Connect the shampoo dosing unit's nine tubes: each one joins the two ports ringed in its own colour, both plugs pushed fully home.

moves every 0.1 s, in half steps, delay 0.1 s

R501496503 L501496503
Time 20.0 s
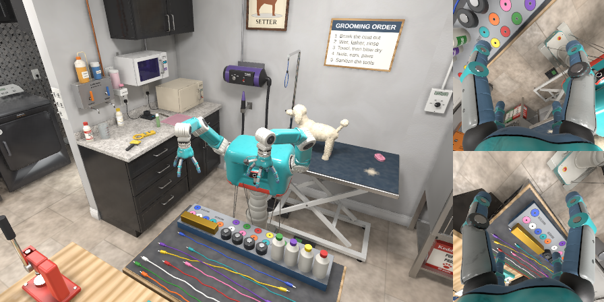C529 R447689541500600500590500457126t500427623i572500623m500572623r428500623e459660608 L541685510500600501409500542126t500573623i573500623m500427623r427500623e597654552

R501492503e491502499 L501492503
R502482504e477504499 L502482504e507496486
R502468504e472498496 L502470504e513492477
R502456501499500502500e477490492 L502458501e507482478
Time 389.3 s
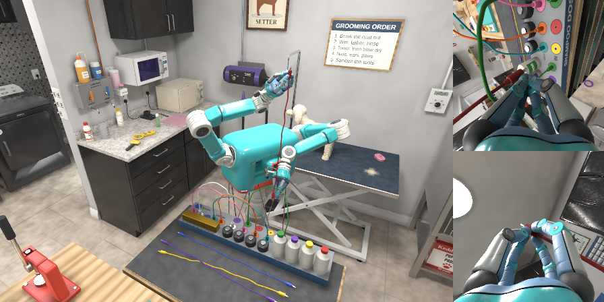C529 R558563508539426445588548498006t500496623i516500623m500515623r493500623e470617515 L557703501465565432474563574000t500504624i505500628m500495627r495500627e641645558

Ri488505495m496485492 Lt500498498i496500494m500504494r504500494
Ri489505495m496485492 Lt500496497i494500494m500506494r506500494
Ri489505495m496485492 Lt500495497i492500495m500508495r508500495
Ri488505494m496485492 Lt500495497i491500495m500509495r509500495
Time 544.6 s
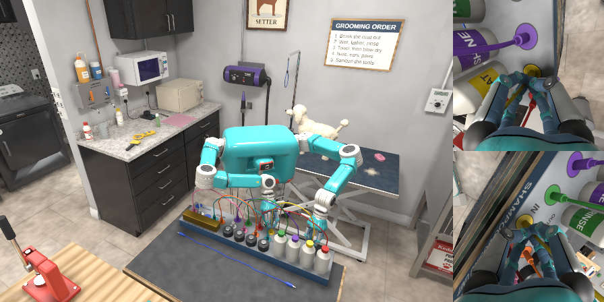C529 R551737485509590457443469424000t500497621i510500623m500510623r494500623e475679505 L593738460477593470485527595001t500503621i509500623m500489623r493500622e650667528

L497530501t500480484i468500473m500532474r531500474
L499528502t500479484i467500472m500533473r532500473
L499522502t500479483i466500471m500534472r532500472
L501514503t500478482i466500469m500535470r533500470
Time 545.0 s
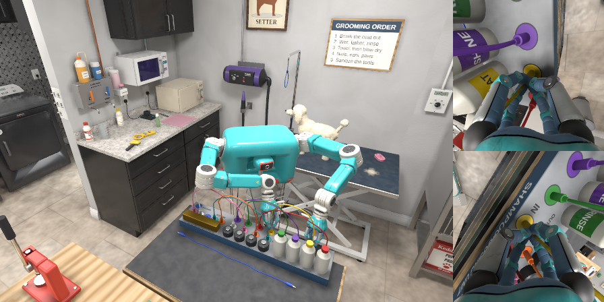C529 R551737485509590457443469424000t500497621i510500623m500510623r494500623e475679505 L593738460477593471485527595001t500503621i509500623m500489623r493500622e650666528

L501508503t500477481i465500468m500535469r534500469
L501504503i464500467m500536468r534500468
Lt500476479i464500465m500537466r535500466
Li463500464m500537465r536500465
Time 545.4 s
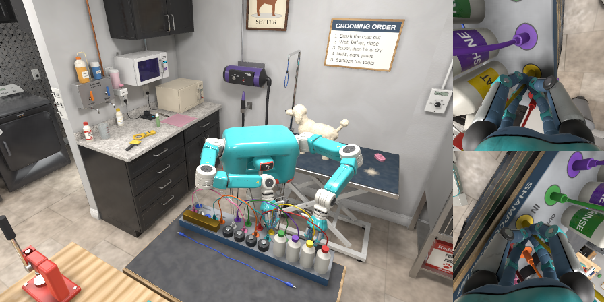C529 R551737485509590457444469423000t500497621i510500623m500510623r494500623e475678505 L593738460477593472486526596001t500503621i509500623m500489623r493500622e650666528

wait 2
R500500500t500515489i473500480m500473480r527500478 L501502503t500480482i467500469m500534470r532500470
R500498500t500502496i487500491m500487491r511500490 L499500502t500496494i485500487m500516487r514500488
Rt500486501i506500498m500506498r491500498 Lt500517501i510500499m500492499r488500500
R499498502t500481502i512500500m500513500r483500500 Lt500523503i520500501m500483501r479500502
Ri514500501m500514501 L499496504t500524504i522500502m500480502r479500503
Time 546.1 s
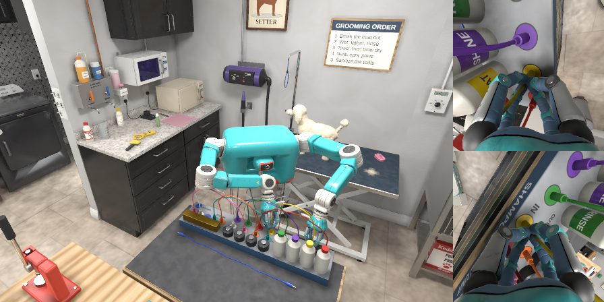C529 R551737485509590457444469423009t500490621i512500622m500512622r491500621e475678505 L592738460477593472486525596010t500510620i512500621m500486621r490500620e650666528

Lt500514502i517500502m500485502
R501496503i505500501m500504501r495500501 Lt500505500i506500500m500494500
R499496504i501500500 L502496504t500501500i501500500
R499488516i499500500m500499500 L509488511i499500500m500501500
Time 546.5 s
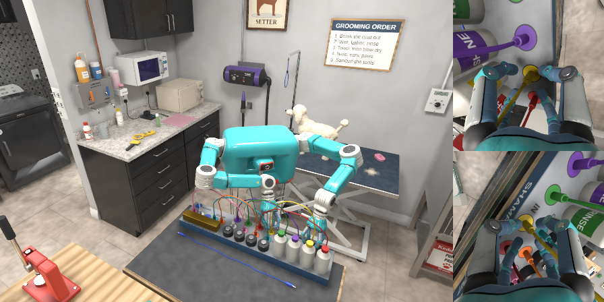C529 R551737485509590457444469423033t500478623i524500623m500524623r478500623e475678505 L593738460477593472486525596045t500529623i530500623m500470623r472500623e650666528

R499478531 L516478523
R508472550502498501500 L526466541497496501500e535462530
R517468569503498502500 L531454554497494501500
R530470585505496503500 L524440566496490502500
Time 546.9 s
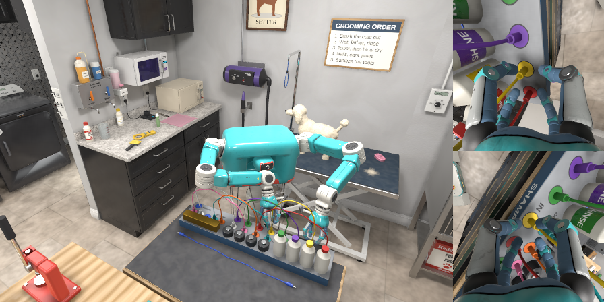C529 R552732493509590458444470423032t500477623i523500623m500523623r478500623e478675505 L597733466478593470484526595044t500529623i529500623m500471623r471500623e657659535

R538474592507496504500 L508430568493486503500
R532468593508494505500 L484420561493484503500
R519456587508494505500e551470510 L464414551493482503500
R497436567508494505500e522456510 L451412545493482503500
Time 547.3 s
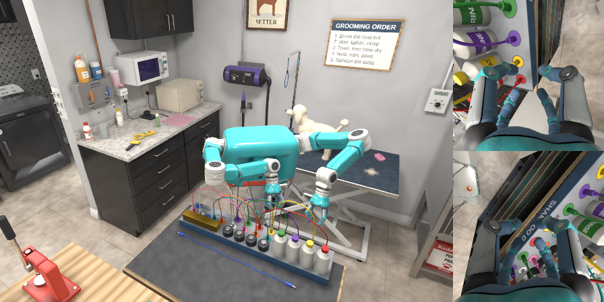C529 R560726513507593463448472419032t500477623i523500623m500523623r478500623e490671506 L597717480479591464473530591044t500529623i529500623m500471623r471500623e662647544

R475418548510492507500 L451414542493484503500
R461408534512492508500 L449414541493484503500e471446519
R452408526511492509500e460434514 L448412540492482504500e466444519
R445414521511490509500e446428520 L448414540492484504500e465448517
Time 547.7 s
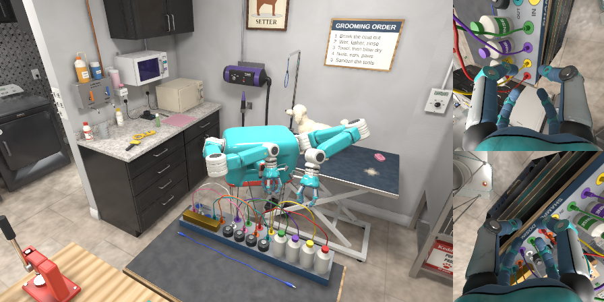C529 R554708523504596471454476414032t500477623i523500623m500523623r478500623e485658509 L586698488483588456461535585044t500529623i529500623m500471623r471500623e656635548

R437416519512490508500e436440520 L449414541492484502500e461448520
R429422510512492508500e425446527 L449414541493484503500e457450522
R421430503513492509500e419456528 L448412540493484503500
R415438499513490509500e415468530 L450414539493484503500
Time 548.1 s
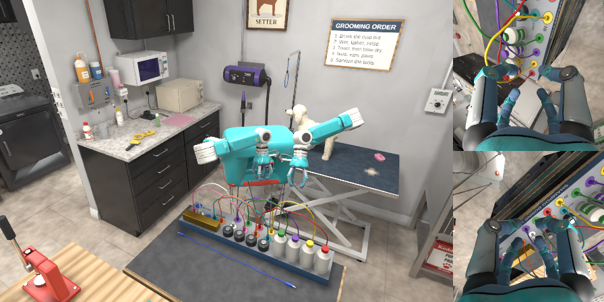C529 R539690527501598479462481409032t500477623i523500623m500523623r478500623e469646514 L575679497487585449450538577044t500529623i529500623m500471623r471500623e647624553

R411448494512490510500e410476534 L451418537492484504500
R407456489512490510500e410480542 L455424535493486503500
R403464484513490509500e411490544 L460434531494486501500
R402472481513490509500e413496548 L466444526494488501500
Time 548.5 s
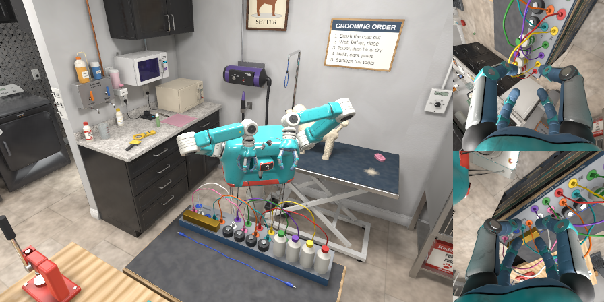C529 R519680525495599489471489405032t500477623i523500623m500523623r478500623e448642523 L565662504491582444440541569044t500529623i529500623m500471623r471500623e637615559

R402478478512492510500e421498551 L473454523496492502500
R401482476512492510500e427498557 L482466517496494502500
R401486476513490509500e434500557 L488476511
R399490475512490508500e442508552 L493486507
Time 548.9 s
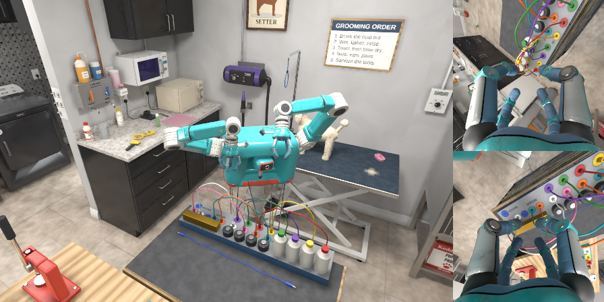C529 R496676520489599499478497403032t500477623i523500623m500523623r478500623e432642536 L560653508494580441435542564044t500529623i529500623m500471623r471500623e632612562

R399494472511490509500e450510546
R400498470512490510500e460510543 L500498500500498500500
R402500471512490510500e466504545
R401504473511490509500e474494547
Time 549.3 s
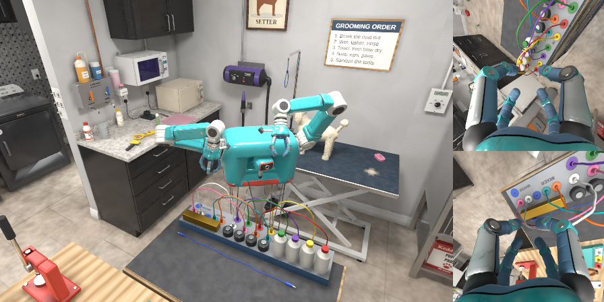C529 R474675514483598508485505401032t500477623i523500623m500523623r478500623e422644546 L559653509494580441435542563044t500529623i529500623m500471623r471500623e631612562

R401508473512490508500e481486547
R403514472513488509500e486490536
R403520472512488510500e489498524 L502498501
R405530473514488512500e490506515
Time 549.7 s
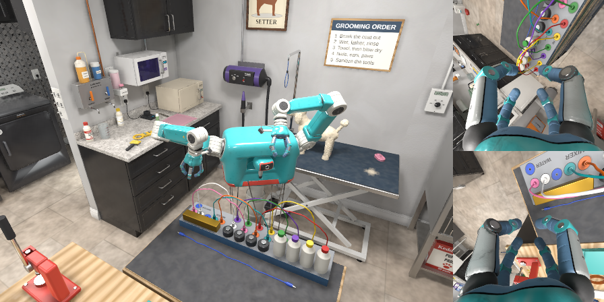C529 R452678508476596515492514401032t500477623i523500623m500523623r478500623e418642554 L559652509494580441435542563044t500529623i529500623m500471623r471500623e631611562

R408540476514488512500e489514505
R419554481514488512500e489520498
R432570484515488510500e490522493
R452586490515488510500e495522485
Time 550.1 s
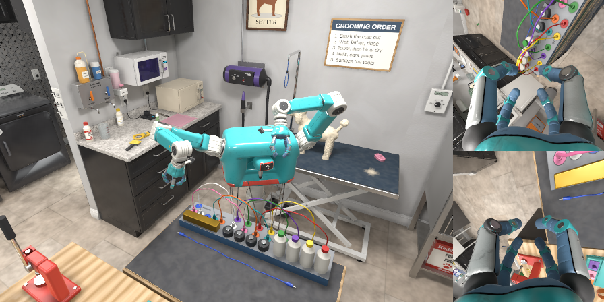C529 R432689503467591524499525403032t500477623i523500623m500523623r478500623e416646554 L559652509494580441435542563044t500529623i529500623m500471623r471500623e631612562

R472596491513488509500
R494600491513488509500
R511600491512490510500
R524598485511490509500
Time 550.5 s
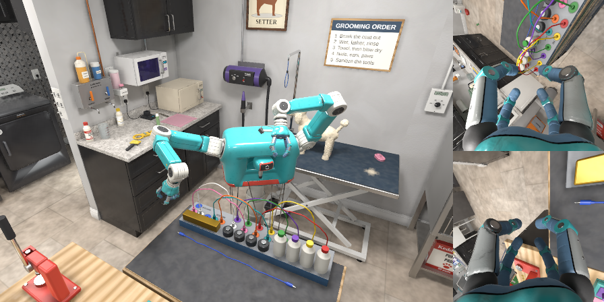C529 R427710501458586530505536407032t500477623i523500623m500523623r478500623e418650546 L559652509494580441435542563044t500529623i529500623m500471623r471500623e631612562

R533594479510490507500
R545588472510492507500
R553578468510492507500
R555562464508494505500
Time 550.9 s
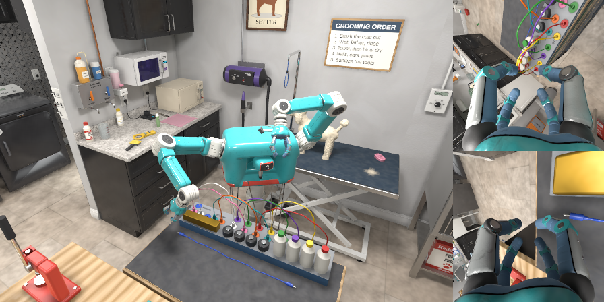C529 R435731495451580535509544411032t500477623i523500623m500523623r478500623e428657530 L559652509494580441435542563044t500529623i529500623m500471623r471500623e631612562

R553548468505496503500
R548536471503496502500
R540526476503496502500
R531516482
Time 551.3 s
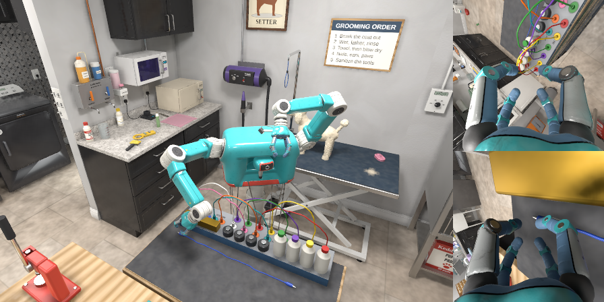C529 R446742488447577536511549413032t500477623i523500623m500523623r478500623e440664518 L559652508494580441435542563044t500529623i529500623m500471623r471500623e631612562

R523508487500498500500
R512504493
R503500499
R499496502500500500500
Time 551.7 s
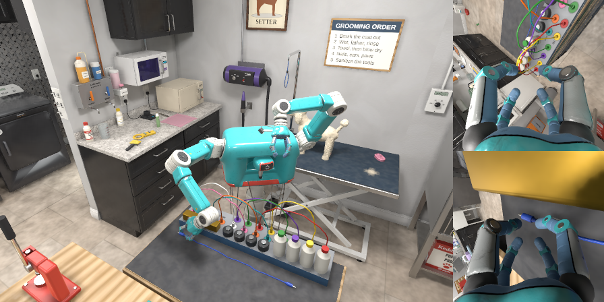C529 R450744485446576536512549414032t500477623i523500623m500523623r478500623e443665516 L559652508494580441435542563044t500529623i529500623m500471623r471500623e631612562

hold
R498498503
R490502508e499494502
R480508513e492496504
R473514518
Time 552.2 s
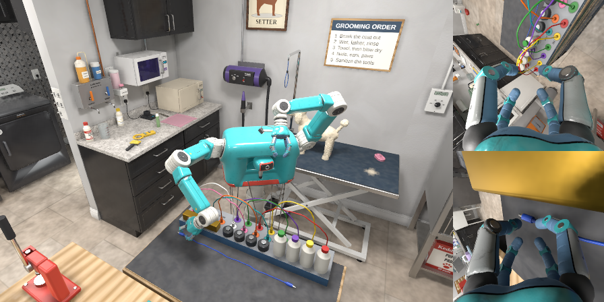C529 R449745486446576536512549414032t500477623i523500623m500523623r478500623e442664517 L559652508494580441435542563044t500529623i529500623m500471623r471500623e631611562

R470520521
R475522517
R482520512
R490516508
